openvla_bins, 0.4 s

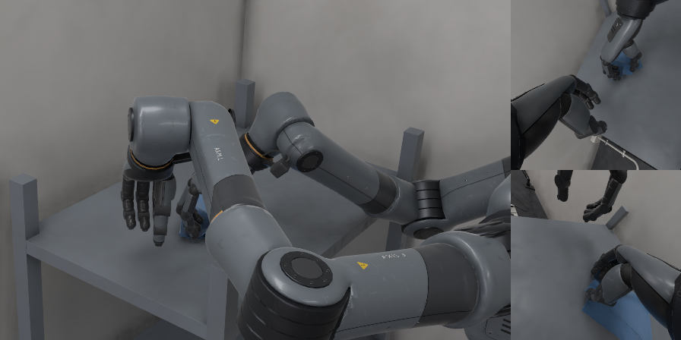R -72 96 1388, -7 90 43, -100 -7 -2, 29, tips 17 26 123, 26 73 125, 6 71 124, -15 68 121. L -147 85 1252, -4 93 36, 29 35 -89, 36, tips 17 -21 124, 26 -73 124, 6 -73 125, -15 -73 121. Camera 1912, 7 -90 -43

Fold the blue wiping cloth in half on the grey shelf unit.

128 123 125 128 128 128 107 128 121 128 128 130 128 128 131 129 127 134 128 128 128 128 128 128 128 96 128 128 128 128 128 128 128 128 128 128 128 128
